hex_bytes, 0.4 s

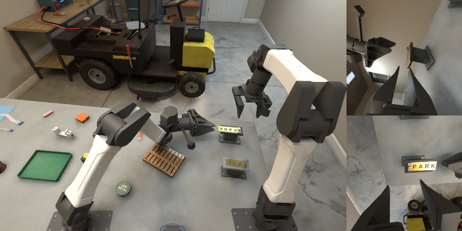R 304 501 479, -3 100 5, -100 -3 -4, 75. L 166 563 468, 98 -1 17, 2 100 -3, 24. Camera 646, 0 72 69, 100 0 0

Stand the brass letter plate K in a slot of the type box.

8008008008008008000007F788C8D17FE81385EAE9
